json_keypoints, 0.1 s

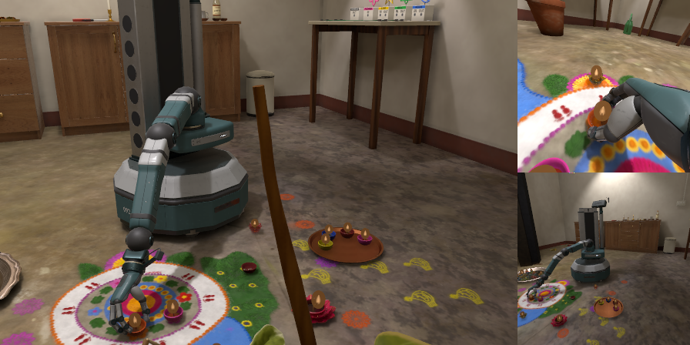R 526 -600 32, 53 0 -85, 0 -100 0, 44, tips 15 16 124, 21 71 125, 4 78 126. Base. Camera 1453 -1146 815, -63 71 -32, 75 66 0
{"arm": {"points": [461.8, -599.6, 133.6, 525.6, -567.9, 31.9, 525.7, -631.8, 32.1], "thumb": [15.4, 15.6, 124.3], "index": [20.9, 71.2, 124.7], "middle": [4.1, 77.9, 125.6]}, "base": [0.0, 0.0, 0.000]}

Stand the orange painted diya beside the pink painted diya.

{"arm": {"points": [461.8, -600.0, 131.7, 525.6, -566.6, 30.1, 525.7, -633.2, 30.1], "thumb": [14.4, 13.6, 124.3], "index": [21.0, 73.2, 124.7], "middle": [4.1, 80.9, 125.6]}}
